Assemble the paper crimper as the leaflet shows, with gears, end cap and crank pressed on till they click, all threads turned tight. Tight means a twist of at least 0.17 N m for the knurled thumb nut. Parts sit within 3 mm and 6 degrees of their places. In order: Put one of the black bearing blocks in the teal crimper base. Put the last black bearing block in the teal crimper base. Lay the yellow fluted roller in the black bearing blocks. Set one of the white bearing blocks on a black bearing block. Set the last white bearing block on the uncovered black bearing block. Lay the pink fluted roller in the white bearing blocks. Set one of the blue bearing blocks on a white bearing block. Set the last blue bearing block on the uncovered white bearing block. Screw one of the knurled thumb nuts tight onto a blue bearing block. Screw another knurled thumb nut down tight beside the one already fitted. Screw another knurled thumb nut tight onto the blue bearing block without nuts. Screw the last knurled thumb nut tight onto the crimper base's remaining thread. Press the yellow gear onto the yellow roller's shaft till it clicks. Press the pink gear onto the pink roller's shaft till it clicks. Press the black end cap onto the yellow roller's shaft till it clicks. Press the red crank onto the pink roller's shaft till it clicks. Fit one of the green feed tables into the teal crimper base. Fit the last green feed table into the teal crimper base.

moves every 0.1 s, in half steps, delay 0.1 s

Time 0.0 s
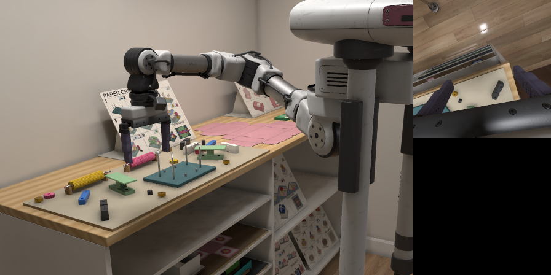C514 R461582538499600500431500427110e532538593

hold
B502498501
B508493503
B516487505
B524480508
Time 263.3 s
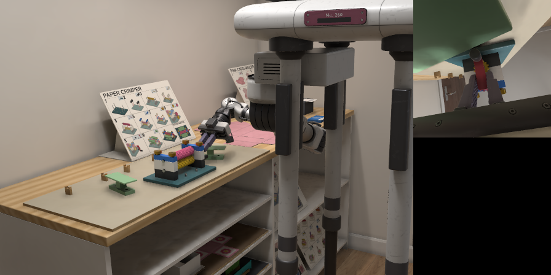C514 R490614668449551430582502442017e588605654

R496500492
R497500493
R496500492
R496500492
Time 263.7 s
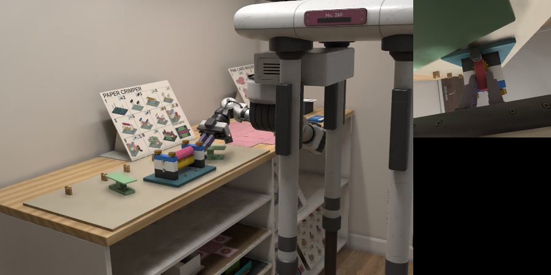C514 R489614666449551430581502442017e588605654

R496500492
R496500492
R496500492
hold
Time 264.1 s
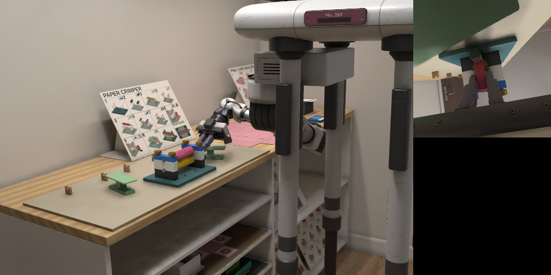C514 R489614666449551431581502442017e588606654

hold
R500500497
R503500500500498500516
hold
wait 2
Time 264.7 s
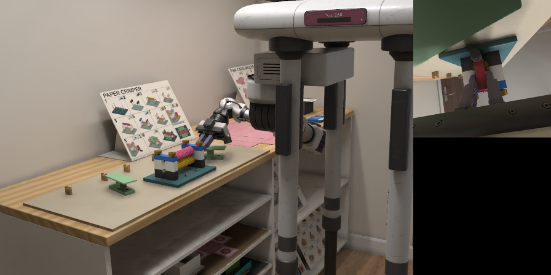C514 R489614665450551430582502442018e588605654

hold
R499500502
R501496506
R515484523
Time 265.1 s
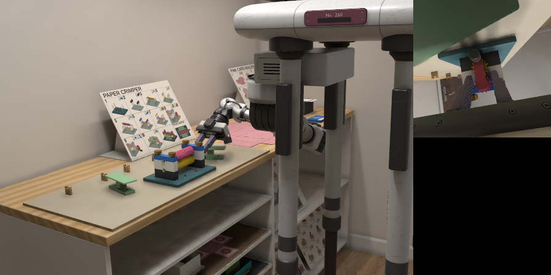C514 R489614665450551430582502443033e588605654

R530472544500498500540
R537472568504492498540
R538482588511482495540e471436544
R530502602516472492540e453400560
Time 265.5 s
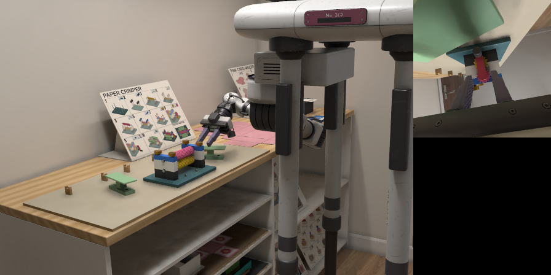C514 R495609677453553429584502446033e586596660

R522516607520464490540e429382565
R518522609521460491540e408382557
R517524603521462491540e393402547
R513526575519470491528e411432528
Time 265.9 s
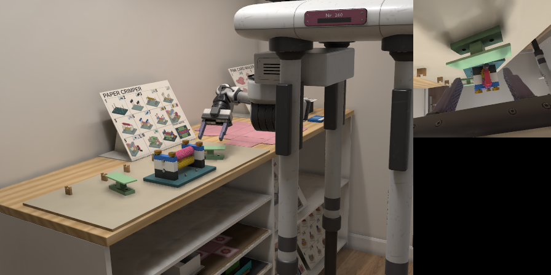C514 R500612699476565428595502470089e567573672

R507530542515480493500e447462512
R506522516510488497500e478480507
R504510505504496498500e494494501
Re501496498
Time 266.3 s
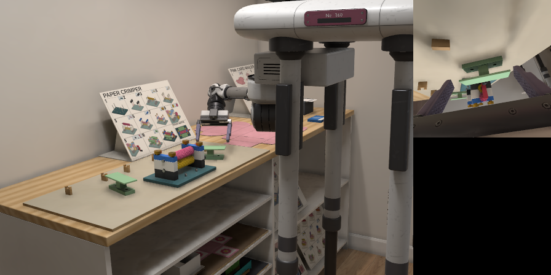C514 R502616707488571431599501483109e560568674

hold
R500502497
R497516483e516498499
R496528468e528496495
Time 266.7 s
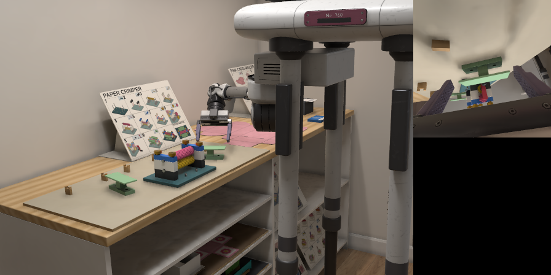C514 R502617707488572431599500483109e561567674

R496536460e533500492
R493536461
R494534467
R495530472
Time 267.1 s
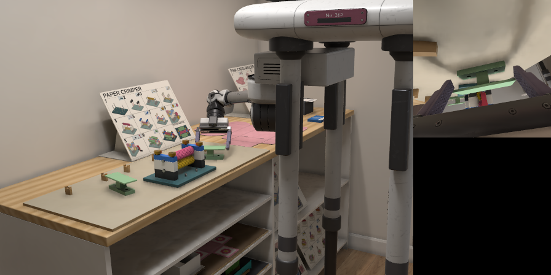C514 R501624699488572431599500483109e567569672

R498518482
hold
R500500500
R500500500500500500460
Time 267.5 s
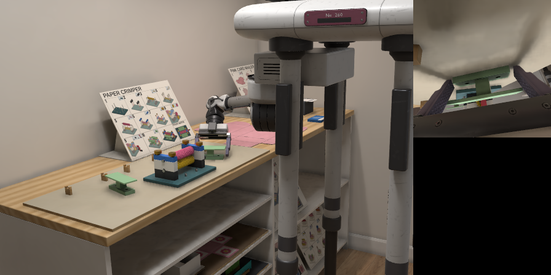C514 R500628696488572431599500483109e568570672

R500500500500500500460
R500502500500500500460
hold
R500500500500500500460
R500500500500500500490
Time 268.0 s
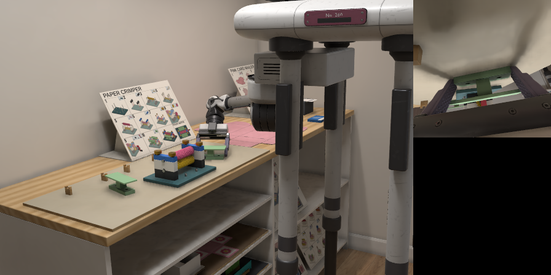C514 R500628696488572431599500483099e568570672

R500500500500500500490
R498500499500500500490
hold
R500500500
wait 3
R500472500
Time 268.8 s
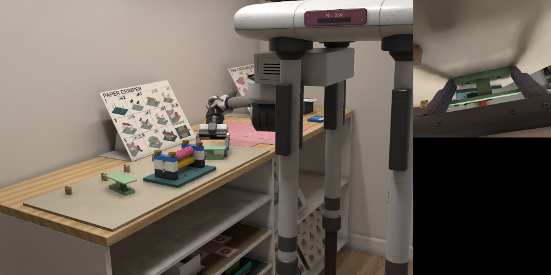C514 R500627696488571431599500483099e568570672

R497440498500498500500
R490414490500492500500
R480402483500486500500
R466406471500476500500e463430503
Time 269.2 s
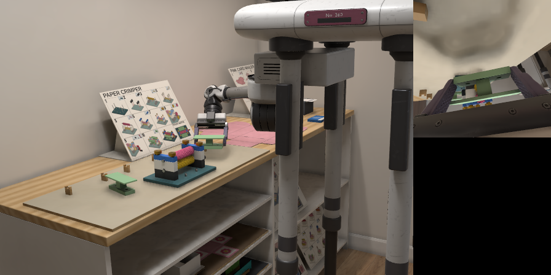C514 R498611694491572431599501488099e567561672

R454418458500466500500e442416503
R441440445498456499500e423432502
R432462440498452499500e413464505
R426482438500448500500e403474502
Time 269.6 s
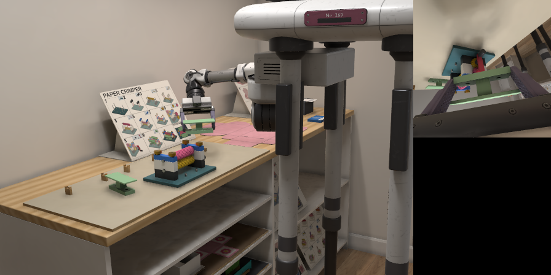C514 R486598683513572431598500519099e552548673

R425492437500446500500e397476496
R423498435500446500500e393488492
R424502438500446500500e392496487
R424504438500446500500e388484474
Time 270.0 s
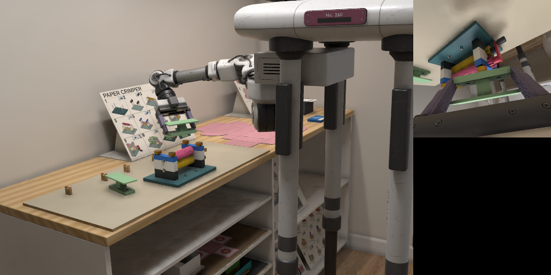C514 R467597668542572444580500560099e529545671

R425510439500448500500e385474462
R434532448500456500500e400496465
R449560458500466500500e423526477
R478584472500480500500
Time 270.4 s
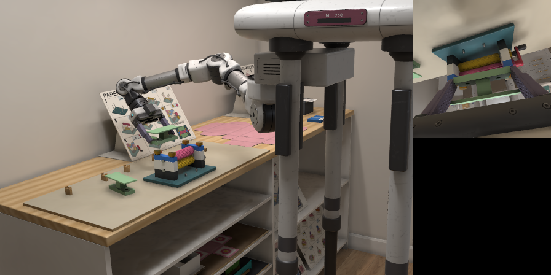C514 R455604658556571458560500580099e508545664

R508590481
R529568479
R536540477
R524516483
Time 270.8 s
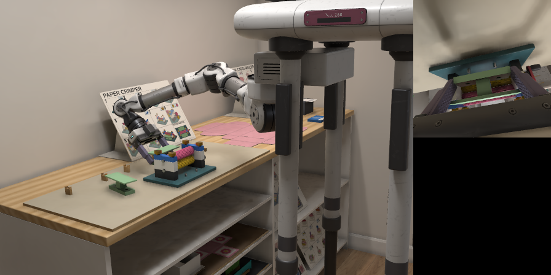C514 R460619653558572461557499582099e510550667

hold
hold
hold
hold
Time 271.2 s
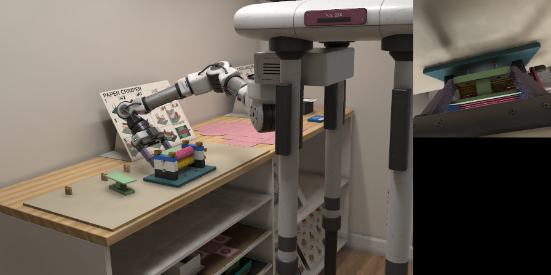C514 R460619653557572460557499582099e511550667

R503502500
R505504496
R508504496
R505504496499498502500
R504506498
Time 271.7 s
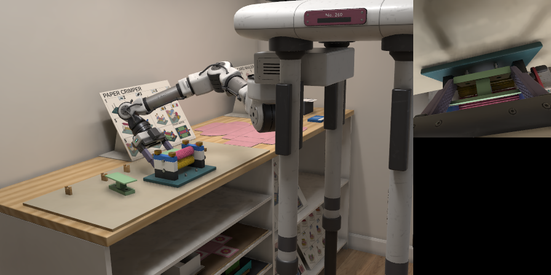C514 R462620652557572460557500582099e513550668

R501508498
R500508500
R500508500
R500510500
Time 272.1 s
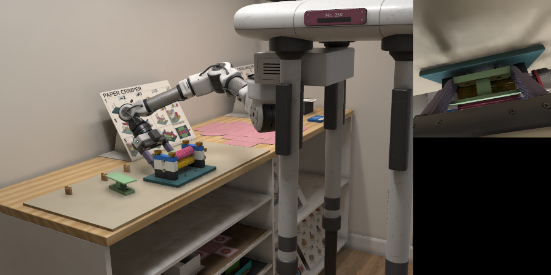C514 R462622652557572460557500582099e513551668

R500510500
R500508500
R500506500
R500504500
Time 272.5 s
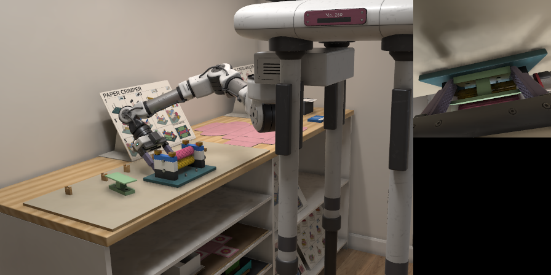C514 R462624652557572460557500582099e512552668

hold
hold
R500502500500500500511
hold
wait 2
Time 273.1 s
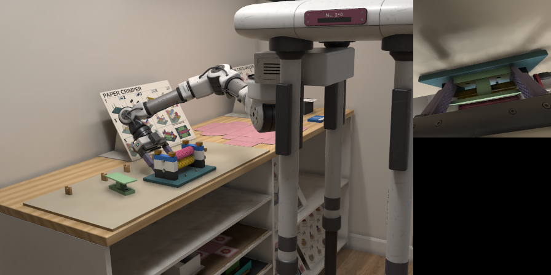C514 R462624652558571460557500582106e512552668

hold
hold
R491488506
R477470515
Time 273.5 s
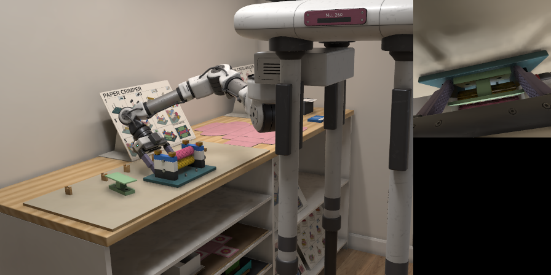C514 R461624652558572460557500582110e512552668

R465454524504500505500
R460442528511500515500
R467442523519500526500
R480450515523500536500
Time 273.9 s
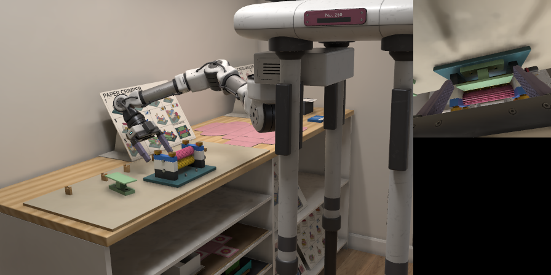C514 R454612657550580466557500582110e511545666

R487458508527500541500
R491458506529500542500e578444504
R491458506529500542500e583472510
R490456507529500542500e583496515
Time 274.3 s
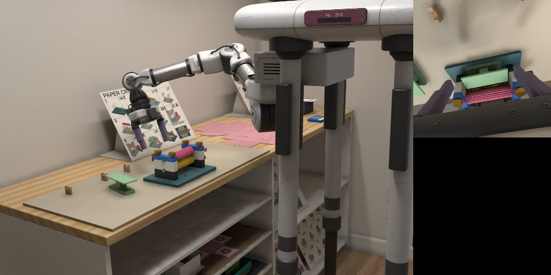C514 R451603659522596485556500583110e527534667

R489460509525500537500e570510515
R491468506520502531500e552518513
R493482503512502521500e533518509
R499492502e514510505
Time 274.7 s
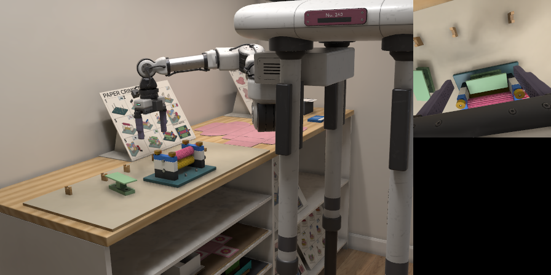C514 R449596660499600501557500582110e539537670

hold
hold
hold
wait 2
B497504500
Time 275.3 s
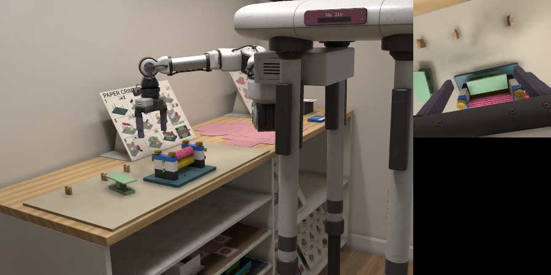C514 R449596660499600501557500582110e539537670

B493510500
B488517500
B483523500
R498500499 B479529500
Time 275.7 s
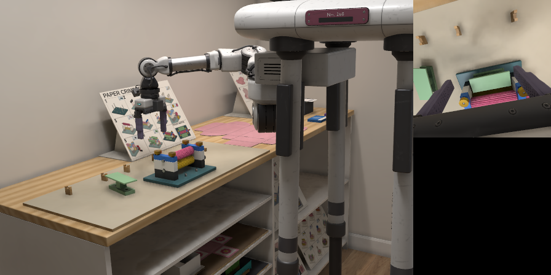C514 R450596654499600501557500582110e540537662

B476534500
B473538501
B472540501
B471540500
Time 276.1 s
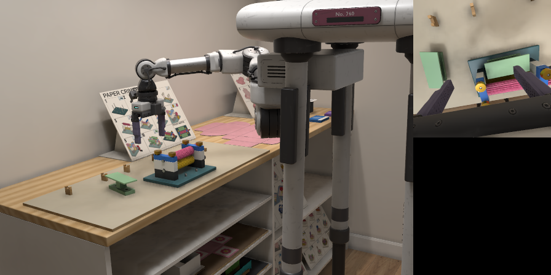C514 R450596636499600501557500582110e539537643

B471540500
B472538500
B475535500
B478531500
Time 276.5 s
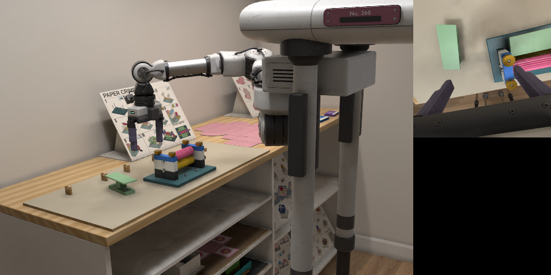C514 R450596614499600501557500582110e540537622

B481526500
B485520500
B490514500
B496507500
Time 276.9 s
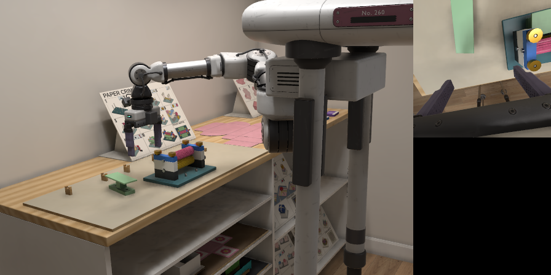C514 R451596601499600501557500582110e540537611

hold
hold
hold
hold
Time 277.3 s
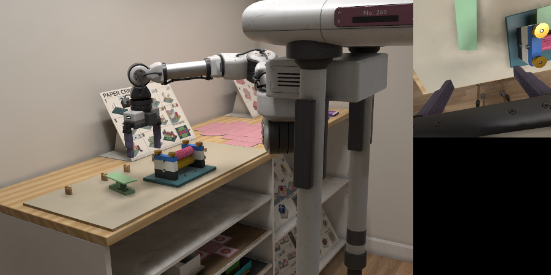C514 R450596601499600501557500582110e540537611

hold
R500500500
hold
hold
R487508498500486490500
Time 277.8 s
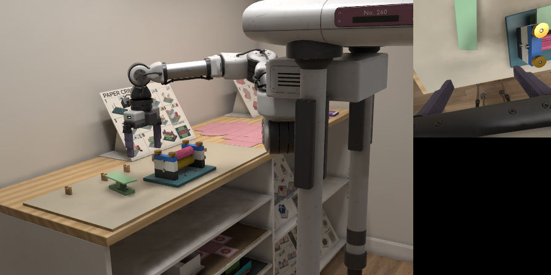C514 R450596601499600501557500582110e540537610

R472518497502470480500
R459526495502456470500
R453528496503448465500
R448528497502444462500
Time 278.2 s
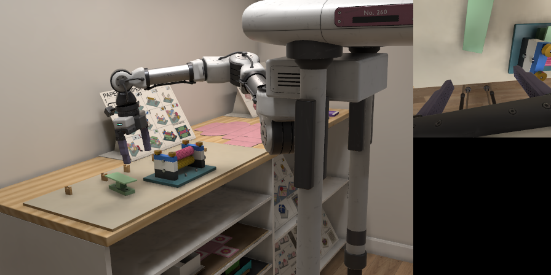C514 R443601600519598504529490595110e521539608

R448528497502442462500
R448528497505442462500
R447528499505442462500e389510436
R444528499502444462500e393508426
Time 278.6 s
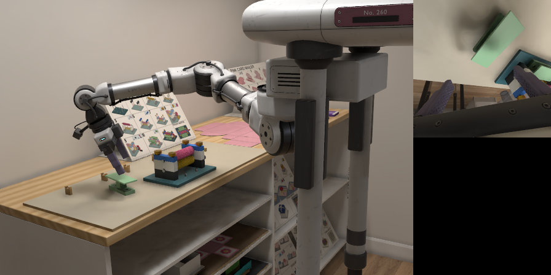C514 R431607600541589519483487598110e496544597

R443526501504444463500e400508419
R444526502504444463500e411524422
R446526503503446465500e426536428
R466530510503458475500
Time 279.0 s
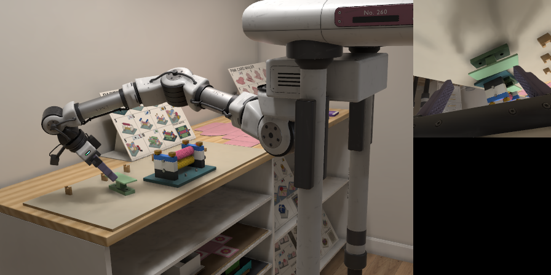C514 R419612600552575539444496582110e476549580

R488530514503474485500
R499518512502488494500
R499506504501496498500
hold
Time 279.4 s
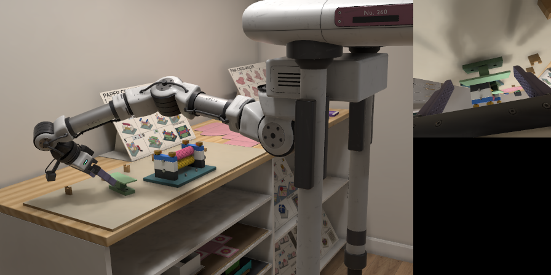C514 R418616602553571547434499575110e474552578

hold
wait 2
R499502502
hold
hold
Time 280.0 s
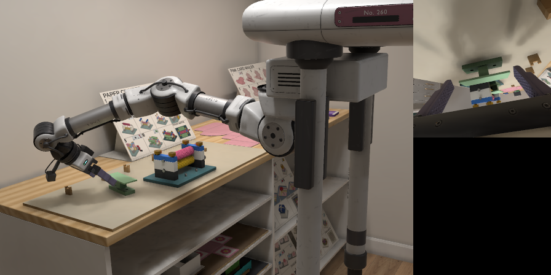C514 R418616602552571547434499575110e474552578

hold
R515514510
R528528523498498499500
R534536529
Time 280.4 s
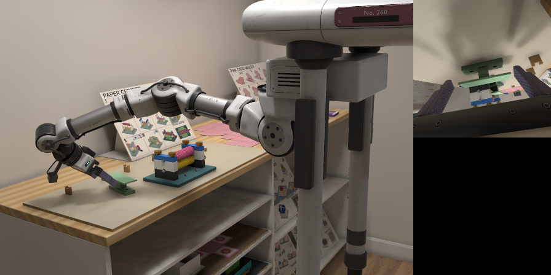C514 R421620605552571547433500574110e476552581

R529536525499500502500
R527534521
R522530521
R514518512
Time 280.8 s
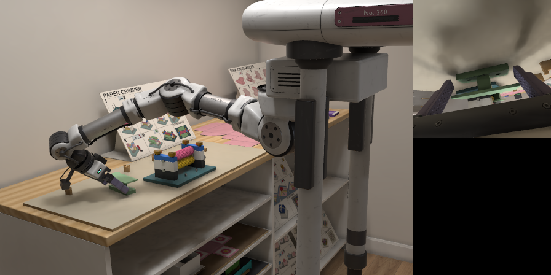C514 R426626609552571547433500575110e480554586

R505506503
R500500500
hold
R500500500500500500460
R500500500500500500460
R500500500500500500460
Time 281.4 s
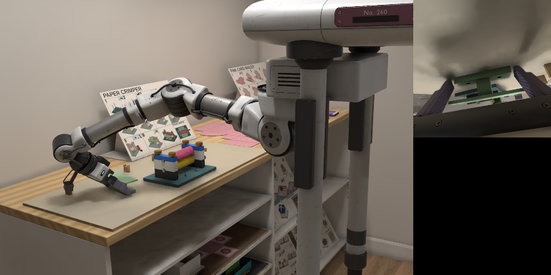C514 R427627610552571547433500575110e480554586

hold
R500500500500500500460
R500500500500500500490
R500500500500500500490
R500500500500500500490
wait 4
R502474501
